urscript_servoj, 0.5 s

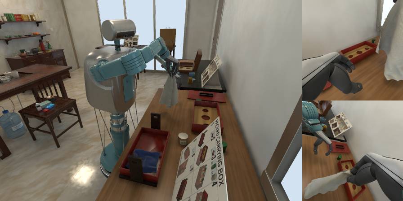R joints 119 29 -86 113 83 -72 54, 457 -14 336, 0 1 -100, 82 57 0, 0, tips 14 39 125, 21 47 124, 5 48 125. L joints 79 74 -85 127 65 -37 62, 448 187 161, -9 -50 -86, -98 17 0, 45, tips 15 -17 124, 21 -77 125, 4 -77 125. Torso joints 279. Base. Camera 592 -1000 664, -24 85 -47, 96 26 -3
servoj([2.0751, 0.5036, -1.5081, 1.9741, 1.4401, -1.2522, 0.9503]) # right
rq_move(255) # right
set_thumb([0.014, 0.039, 0.125]) # right
set_index([0.021, 0.047, 0.124]) # right
set_middle([0.005, 0.048, 0.125]) # right
servoj([1.3824, 1.2848, -1.4788, 2.2235, 1.1320, -0.6522, 1.0749]) # left
rq_move(134) # left
set_thumb([0.015, -0.017, 0.124]) # left
set_index([0.021, -0.077, 0.125]) # left
set_middle([0.004, -0.077, 0.125]) # left
set_torso([0.279])
set_base([0.000, 0.000, 0.0000])

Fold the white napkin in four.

set_thumb([0.018, 0.062, 0.116]) # right
set_index([0.019, 0.034, 0.118]) # right
set_middle([0.005, 0.041, 0.121]) # right
servoj([1.3832, 1.2847, -1.4784, 2.2235, 1.1328, -0.6534, 1.0748]) # left
set_thumb([0.015, -0.016, 0.124]) # left
set_base([0.000, 0.000, -0.0001])
